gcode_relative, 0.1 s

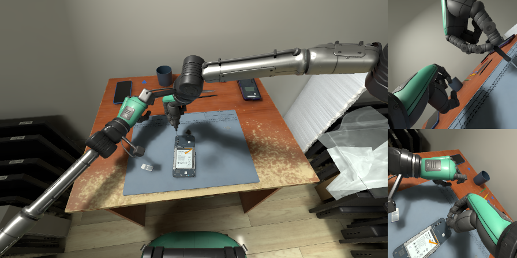R 483 65 848, -19 -3 -98, 84 52 -18, 0, tips 16 37 124, 21 50 122, 4 48 119, -9 33 67, -19 34 62. L 578 161 825, 73 -24 -63, -54 37 -76, 10, tips 17 -29 107, 18 -65 108, 7 -44 74, -10 -41 65, -21 -40 59. Base. Head 0 44. Camera 148 0 1259, 60 0 -80, 0 -100 0

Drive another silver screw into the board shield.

T1 G91 G1 X-0.4 Y-0.3 Z0.1 A0.0 B0.1 C6.5 S0.0
T2 G91 G1 X0.0 Y0.0 Z0.0 A0.0 B0.0 C0.0 S10.2
